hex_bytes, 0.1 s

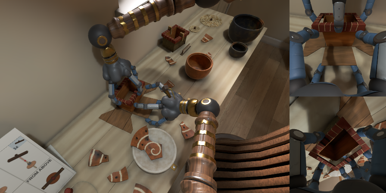R -97 613 450, 23 96 -12, 86 -26 -43, 110, tips 0 -62 178, 78 4 178, -1 67 179, -79 3 178. L 7 653 394, -78 49 39, 1 -61 79, 139, tips 0 78 179, 81 0 179, 0 -81 179, -79 0 179. Base. Camera 720, -1 83 55, 100 2 0

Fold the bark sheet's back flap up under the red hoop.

80080A7F48008008008408008008008008008008008008008008008008308357F879A86D8025018008008007E58007FF80081B7FF80F800800800800800
